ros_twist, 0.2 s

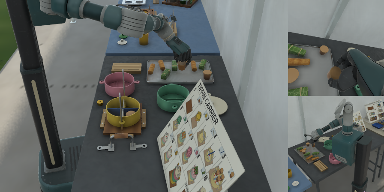R 615 -178 99, 12 8 -99, 67 -74 3, 21, tips 15 21 125, 16 71 125, 6 43 65, -10 41 58, -21 39 53. Base. Camera 110 -1469 867, 19 79 -58, 97 -24 -1

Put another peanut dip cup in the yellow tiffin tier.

twist: {linear: {x: -0.138, y: -0.180, z: 0.080}, angular: {x: -0.02, y: 0.05, z: 0.63}}
gripper: {position: 0.007}
thumb: {thumb_x: 0.002, thumb_y: 0.006, thumb_z: -0.004}
index: {index_x: 0.001, index_y: -0.008, index_z: -0.001}
middle: {middle_x: 0.000, middle_y: 0.005, middle_z: -0.004}
ring: {ring_x: 0.001, ring_y: 0.003, ring_z: -0.007}
little: {little_x: 0.000, little_y: 0.000, little_z: 0.000}
cmd_vel: {linear: {x: 0.000, y: 0.000}, angular: {z: 0.00}}
